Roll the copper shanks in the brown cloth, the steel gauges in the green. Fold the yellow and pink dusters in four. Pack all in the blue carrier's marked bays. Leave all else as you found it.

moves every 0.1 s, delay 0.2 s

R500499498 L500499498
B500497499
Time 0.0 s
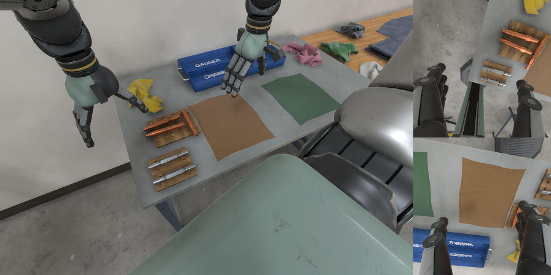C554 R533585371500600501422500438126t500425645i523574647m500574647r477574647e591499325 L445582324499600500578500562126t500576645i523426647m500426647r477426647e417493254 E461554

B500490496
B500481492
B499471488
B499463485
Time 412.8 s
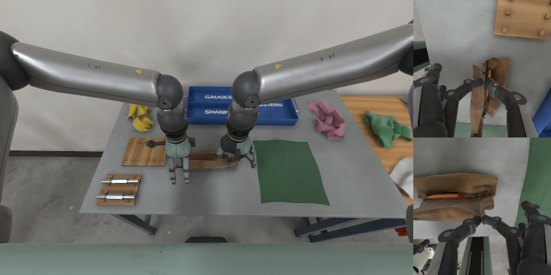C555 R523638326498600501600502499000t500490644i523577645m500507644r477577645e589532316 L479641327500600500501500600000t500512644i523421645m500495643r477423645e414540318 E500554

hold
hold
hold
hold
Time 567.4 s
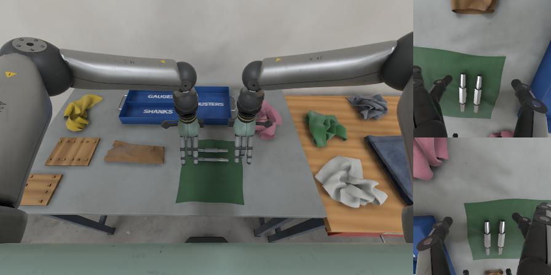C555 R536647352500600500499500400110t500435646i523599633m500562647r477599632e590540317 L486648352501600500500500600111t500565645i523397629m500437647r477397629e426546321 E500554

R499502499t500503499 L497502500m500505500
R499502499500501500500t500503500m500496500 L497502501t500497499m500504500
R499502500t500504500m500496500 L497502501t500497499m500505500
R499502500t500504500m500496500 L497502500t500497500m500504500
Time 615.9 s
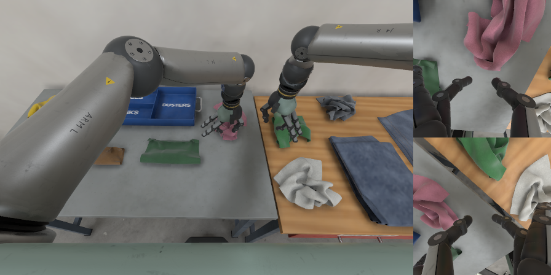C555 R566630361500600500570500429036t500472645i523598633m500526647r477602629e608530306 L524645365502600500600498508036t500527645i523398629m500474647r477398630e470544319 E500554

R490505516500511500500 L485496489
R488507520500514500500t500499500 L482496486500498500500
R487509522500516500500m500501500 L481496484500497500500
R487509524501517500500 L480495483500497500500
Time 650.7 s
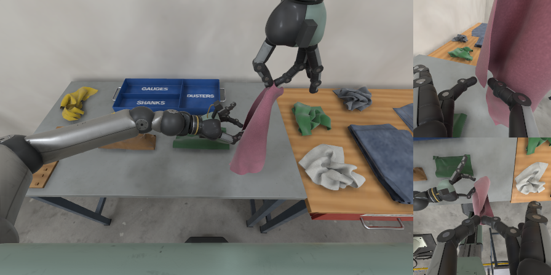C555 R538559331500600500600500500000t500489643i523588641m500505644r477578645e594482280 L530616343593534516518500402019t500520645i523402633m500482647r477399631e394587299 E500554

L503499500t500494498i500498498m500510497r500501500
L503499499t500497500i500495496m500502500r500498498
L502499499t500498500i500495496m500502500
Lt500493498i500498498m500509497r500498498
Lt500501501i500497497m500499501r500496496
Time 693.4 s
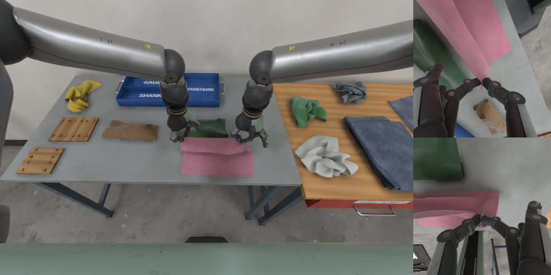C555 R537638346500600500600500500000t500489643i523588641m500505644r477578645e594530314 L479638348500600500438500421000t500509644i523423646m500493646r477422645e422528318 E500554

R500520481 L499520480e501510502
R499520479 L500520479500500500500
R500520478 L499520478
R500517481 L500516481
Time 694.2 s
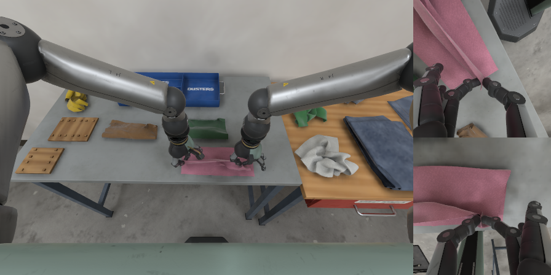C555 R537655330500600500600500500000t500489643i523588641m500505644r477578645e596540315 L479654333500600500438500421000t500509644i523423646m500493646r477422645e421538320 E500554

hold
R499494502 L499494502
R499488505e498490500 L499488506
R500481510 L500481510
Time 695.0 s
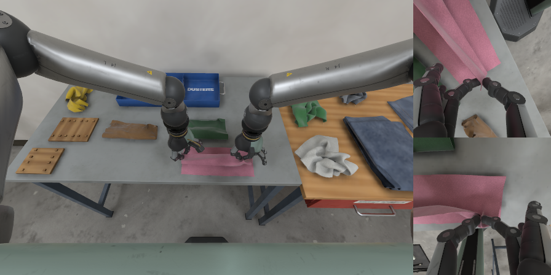C555 R537647335500600500600500500000t500489643i523588641m500505644r477578645e596536314 L479646338500600500438500421000t500509644i523423646m500493646r477422645e421534319 E500554

R500479521 L500479521e507490499
R500484522 L500484522e508494500
R499487524 L500488524e510495501
R499490525 L499491525
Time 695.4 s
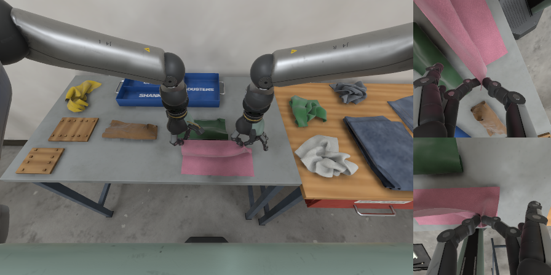C555 R537637345500600500600500500000t500489643i523588641m500505644r477578645e595529314 L479636347500600500438500421000t500509644i523423646m500493646r477422645e422528318 E500554

R500491526 L500491527
R500493526 L500493526
R499497524 L500496524
R499506523 L499506523
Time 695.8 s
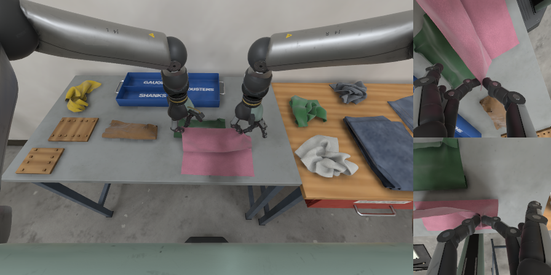C555 R537632356500600500600500500000t500489643i523588641m500505644r477578645e591527315 L479632359500600500438500421000t500509644i523423646m500493646r477422645e426526318 E500554

R500515521 L499515521
R500519518 L500520518
R500518513 L500518513
R499510506 L500510505
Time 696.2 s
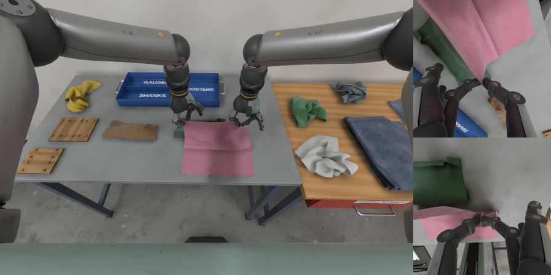C555 R537637366500600500600500500000t500489643i523588641m500505644r477578645e584530317 L479636369500600499438499421000t500509644i523423646m500493646r477422645e432530320 E500554

L499502500
R500498498
hold
hold
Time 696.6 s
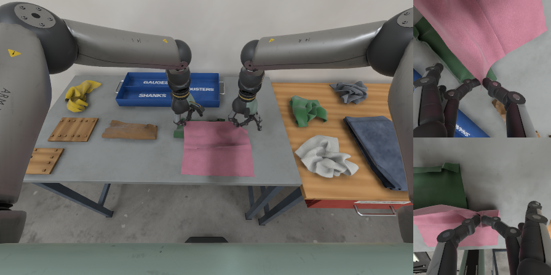C555 R537641369500600500600500500000t500489643i523588641m500505644r477578645e581534319 L479640372500600500438500421000t500509644i523423646m500493646r477422645e435534321 E500554

hold
hold
hold
hold
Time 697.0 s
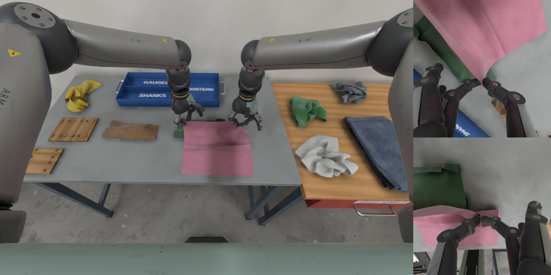C555 R537641369500600500600500500000t500489643i523588641m500505644r477578645e581534319 L479640372500600500438500421000t500509644i523423646m500493646r477422645e435534321 E500554

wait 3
R500499493 L500499493
R500499485 L500499486e496496499
R500498478500500499500 L499498478
R500498473 L500497473
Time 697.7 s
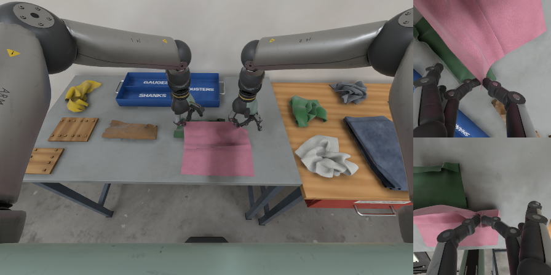C555 R537641368500600500600500500000t500489643i523588641m500505644r477578645e582534318 L479640371500600500438500421000t500509644i523423646m500493646r477422645e434534321 E500554

R500499473 L500499473
R500501477499500500500 L499501476
R500505480 L500505480
R500510481 L500510482
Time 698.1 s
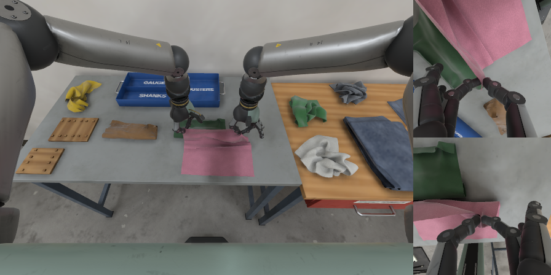C555 R537640358501600500600499500000t500489643i523588641m500505644r477578645e588533317 L479640361500600500438500421000t500509644i523423646m500493646r477422645e428532320 E500554

R500514483e502506500 L500514482e498507501
R500516483e501507501 L500516483e499508501
R500516482 L499516483e497508501
R500515481 L499515481
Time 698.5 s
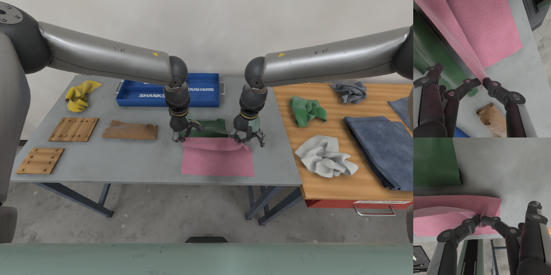C555 R537645350501600499600499500000t500489643i523588641m500505644r477578645e590534316 L479644353500600500438500421000t500509644i523423646m500493646r477422645e425533320 E500554

R500514479 L500515479
R500514478 L500514477
R500511480 L500511480
R500508484 L500508484
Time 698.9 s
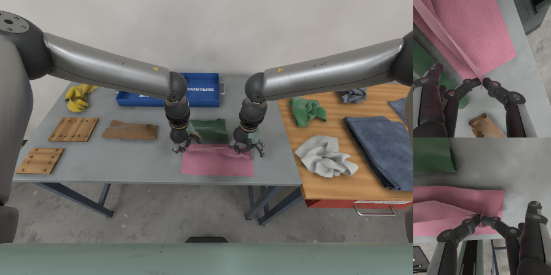C555 R537652342501600499600499500000t500489643i523588641m500505644r477578645e592538316 L479651345500600500438500421000t500509644i523423646m500493646r477422645e424537320 E500554

R500503491 L499504491
hold
hold
hold
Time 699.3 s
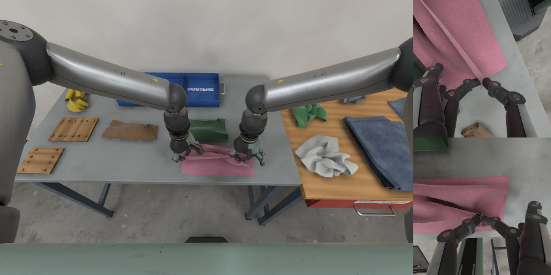C555 R537656336501600499600499500000t500489643i523588641m500505644r477578645e593540316 L479655339500600500438500421000t500509644i523423646m500493646r477422645e423540320 E500554

hold
R500499497 L500499497
R499500494 L500499494
R499500490501500501500 L499500490
R499499488 L498501487
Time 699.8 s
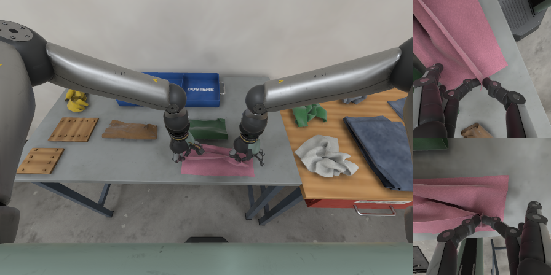C555 R537656336501600499600499500000t500489643i523588641m500505644r477578645e593540316 L479655339500600500438500421000t500509644i523423646m500493646r477422645e423540320 E500554

R499499487 L498501486e499500500
R498500486 L499501487
R499502486 L499502488
R499503487 L498503489e493509499
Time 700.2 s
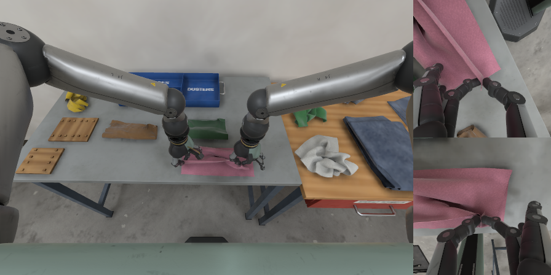C555 R537656332500600500600500500000t500489643i523588641m500505644r477578645e595541316 L479656334500600500438500421000t500509644i523423646m500493646r477422645e421540320 E500554

R499504486 L498503490e493512499
R499504486 L499503490e493512499
R499503489 L500502492e497507500
R500503493 L500502494e501503501
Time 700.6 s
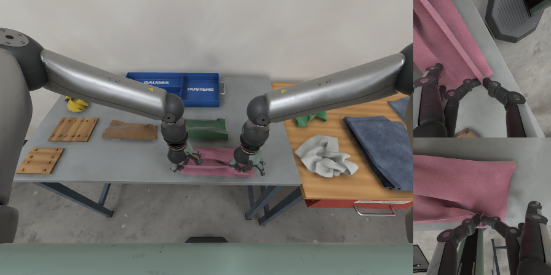C555 R536657326500600500600500500000t500489643i523588641m500505644r477578645e595542316 L478657329500600500438500421000t500509644i523423646m500493646r477422645e419542320 E500554

R500501496
hold
hold
L499499498
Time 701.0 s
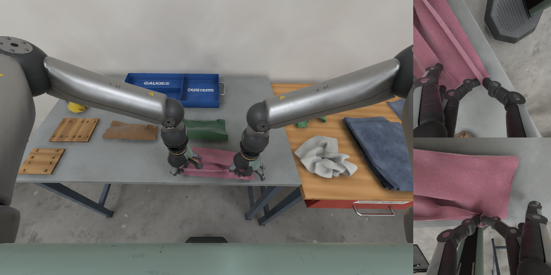C555 R536660323500600500600500500000t500489643i523588641m500505644r477578645e595544316 L478659328500600500438500421000t500509644i523423646m500493646r477422645e419545320 E500554

hold
L500499499
hold
hold
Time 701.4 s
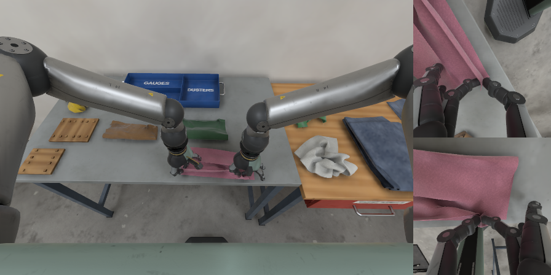C555 R536660323500600500600500500000t500489643i523588641m500505644r477578645e595544316 L478659327500600500438500421000t500509644i523423646m500493646r477422645e418545320 E500554

R499500499 L499500497
L499500495
R499500498 L499501492
L499501490
L499501491
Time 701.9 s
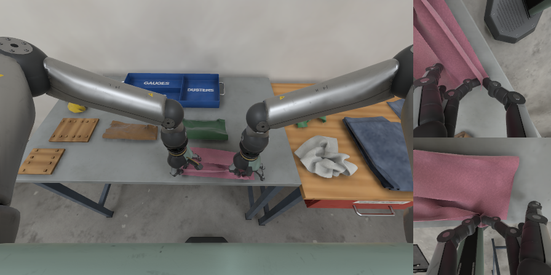C555 R536660323500600500600500500000t500489643i523588641m500505644r477578645e595544316 L478660327500600500438500421000t500509644i523423646m500493646r477422645e418545320 E500554

R499500499 L499501493
L499501495
R500500499
L500499499
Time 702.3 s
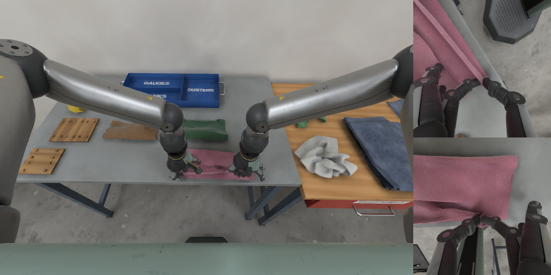C555 R536660323500600500600500500000t500489643i523588641m500505644r477578645e595544316 L478660323500600500438500421000t500509644i523423646m500493646r477422645e418546320 E500554

hold
Rm500485493
Rt500510496m500487494 Lt500490495i500496498m500517491r500496499
Rt500509496m500488494 Lt500496498i500487493m500508496r500488494
Rt500508497i500503498m500491496r500503498 Lt500504501i500486492m500497500r500482489
Rt500503499i500504497m500499499r500513493 Lt500505501i500480486m500495501r500486491
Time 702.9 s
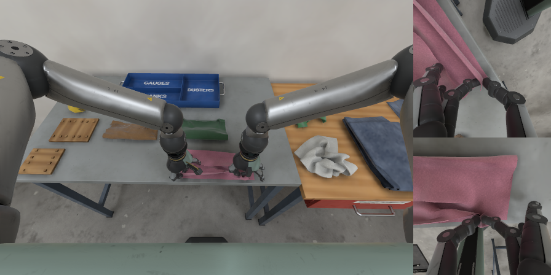C555 R536660323500600500600500500000t500489644i523588641m500505644r477578645e595544316 L478660323500600500438500421000t500509644i523422645m500493646r477421644e418546320 E500554

Rt500498501i500509493m500506502r500518489 Lt500506502i500487491m500494501r500487491
Rm500507502r500517489 Lt500503501i500490492m500497501r500491493
Rt500493501i500509493m500511502r500513491 L500499498t500504500i500495496m500496500
R501499499t500495501i500507495m500507502r500509493
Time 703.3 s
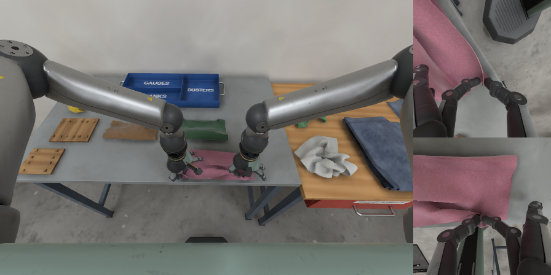C555 R536660323500600500600500500001t500488644i523589640m500507644r477589640e595544316 L478660323500600500438500421006t500513645i523402633m500489646r477403634e418546320 E500554

Rm500504501 Lt500502500i500497497m500498500r500497498
Li500499499
Rt500497500i500505496m500502500 Lt500503500i500499499m500497500r500498498
Rt500497500i500505496 L500499498i500498498
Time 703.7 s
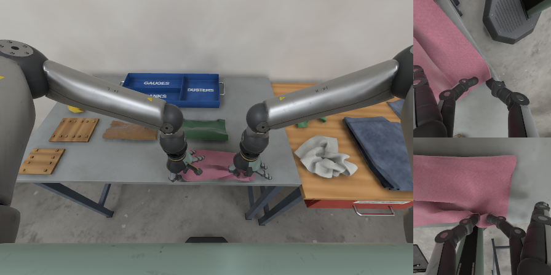C555 R536660323500600500600500500015t500483645i523596635m500516647r477602630e595544316 L478660323500600500438500421013t500516645i523398630m500485647r477399631e418546320 E500554

Ri500504496 Lm500498500
Rt500499500m500500499 Lt500501500
R501499498t500497500i500502498m500503500 Lt500503500m500498500
Rt500497500
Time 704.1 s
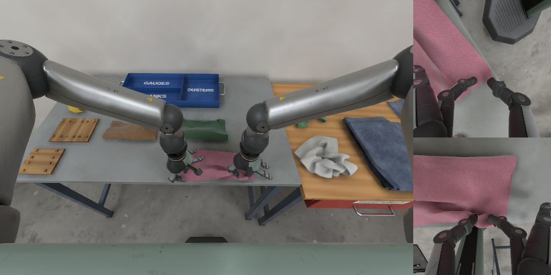C555 R536660323500600500600500500019t500481645i523601631m500518647r477602629e595544316 L478660322500600500438500421018t500519645i523399631m500483647r477397629e418546320 E500554

Rt500497500 Lm500498500
hold
Rm500501500
Lm500499500
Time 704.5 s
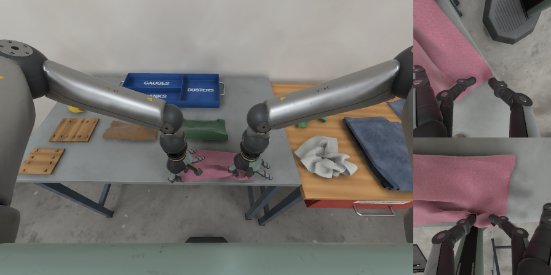C555 R537660322500600500600500500024t500478645i523603629m500520647r477602629e595544316 L478660322500600500438500421023t500521645i523399631m500481647r477397629e418546320 E500554

Rt500497500m500503500 L500499498t500502500m500497500
Rt500499500m500501500 Lt500501500m500499500
R501499498t500497500m500503500 L500499498t500504500m500496500
Rt500499500m500500499 L500499497t500501500m500499500
Rt500496500m500503500 Lt500504500m500496500
R500498498t500499500m500501500 L500498498t500501500m500499500
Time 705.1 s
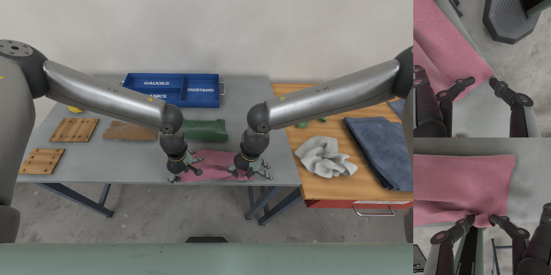C555 R537660322500600500600500500028t500476645i523603629m500522647r477602629e595544316 L478660322500600500438500421026t500523645i523399631m500479647r477397629e418546320 E500554

R500493498t500497500m500504500 L500493498t500504500m500496500
R500487497t500499500m500501500 L500487497t500501500m500499500
R500482496t500496500m500504500 L499482497t500504500m500497500
R499479496t500499500m500501500 L499479497t500501500m500500499
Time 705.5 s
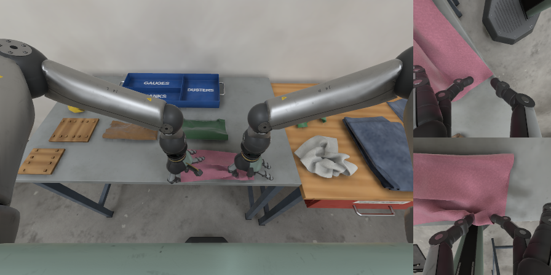C555 R537659322500600500600500500032t500474645i523603629m500524647r477602629e596543315 L478659321500600500438500422032t500525645i523399631m500476647r477397629e417546319 E500554

R499480497t500496500m500504500 L500479497t500504500m500497500e498484498
R500485498500500499500t500496500m500504500 L500485497t500505500m500495500
R500491498t500496500m500504500 L500491499
hold
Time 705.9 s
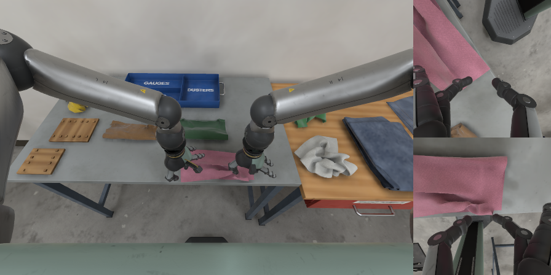C555 R537651321500600500600500500038t500471645i523603629m500527647r477603629e598538314 L478651321500600500438500421036t500528645i523399631m500474646r477397629e416540319 E500554

hold
hold
R500500500 L500500500500502500500
R500500502 L501500502500504500500
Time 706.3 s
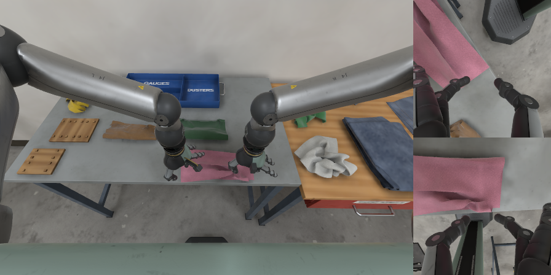C555 R537649321500600500600500500045t500468645i523603629m500531647r477603629e597537314 L478649320500600500438500421045t500532645i523399631m500470647r477397629e416538318 E500554

R500500504 L502500506500506500500
R500500507500500501500 L502500509500508500500
R500501509 L503501512500510500500
R501501510 L504502513500513500500
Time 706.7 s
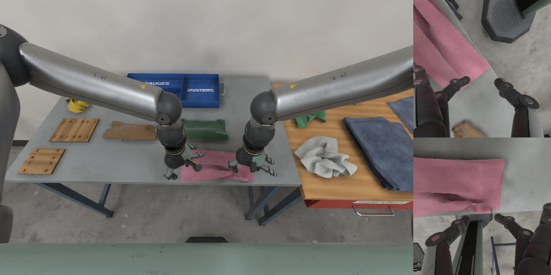C555 R537649322500600500600500500045t500468645i523603629m500531647r477603629e597537314 L478649322500600500434500425045t500532645i523399631m500469647r477397629e416538319 E500554

R501502512 L504502515500515500500
R500502513 L504502516500515500500
R500502514500500501500 L505502517500516500500
R500502514 L505503517501517500500e514498503
